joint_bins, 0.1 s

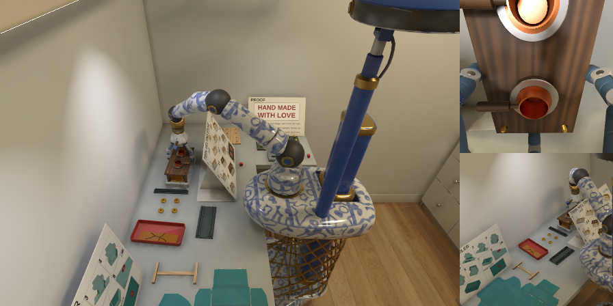R joints 19 55 -22 75 19 52 -10, 543 -312 86, 0 -5 -100, 83 -56 3, 122, tips 0 -74 147, 59 33 148, -58 30 148. Torso joints 577. Base. Camera 308 827 993, -1 -78 -62, -100 1 1

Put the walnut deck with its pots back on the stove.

128 128 128 129 128 127 128 191 128 128 128 128 128 128 128 128 128 128 128 128 128
